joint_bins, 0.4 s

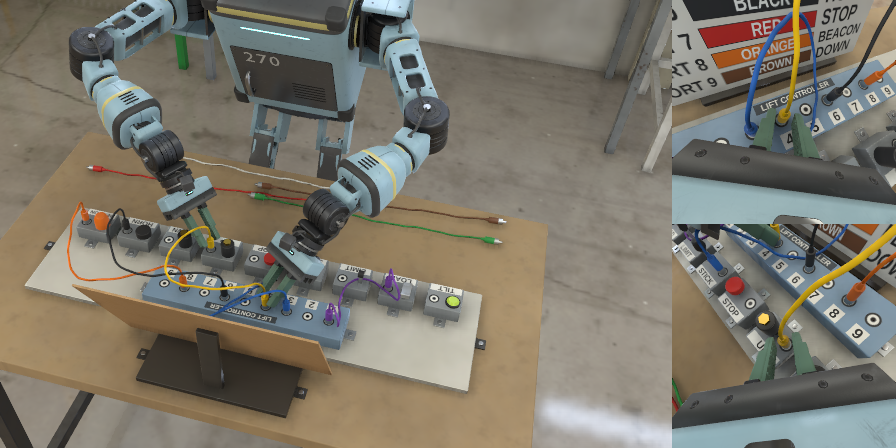R joints 116 24 -105 82 95 -36 -3, 626 -5 76, 33 56 -76, 86 -51 0, 23. L joints 108 31 -94 66 88 -36 0, 741 166 73, 57 -40 -71, -57 -82 0, 23. Torso joints 426. Base. Camera 1641 486 1234, -69 -15 -71, -25 97 4

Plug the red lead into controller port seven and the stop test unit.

143 147 132 152 130 116 134 54 148 149 118 165 121 119 152 54 128 128 128 128
